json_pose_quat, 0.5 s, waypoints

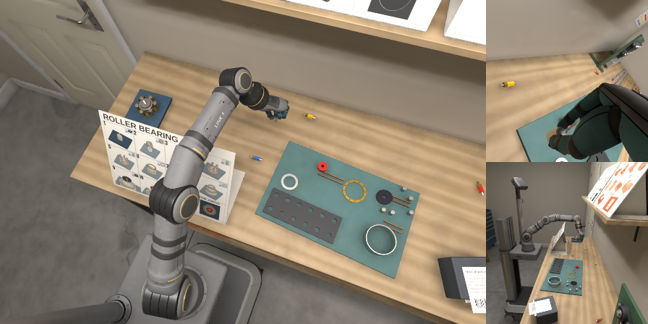R 618 -89 1079, 0 0 -100, 33 -94 0, 3, tips 13 27 105, 13 49 105, 6 37 55. Base. Camera 177 -204 1871, 32 18 -93, 37 -93 -5
{"arm": {"position": [0.618, -0.089, 1.079], "rotation": [0.001, 0.986, 0.168, 0.000], "gripper": 0.003, "thumb": [0.013, 0.027, 0.105], "index": [0.013, 0.049, 0.105], "middle": [0.006, 0.037, 0.055]}, "base": [0.000, 0.000, 0.000]}

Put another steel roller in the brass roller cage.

{"arm": {"position": [0.618, -0.088, 1.079], "rotation": [0.002, 0.986, 0.168, 0.000], "gripper": 0.000, "thumb": [0.014, 0.034, 0.102], "index": [0.014, 0.043, 0.103]}, "base": [0.001, 0.094, 0.000]}
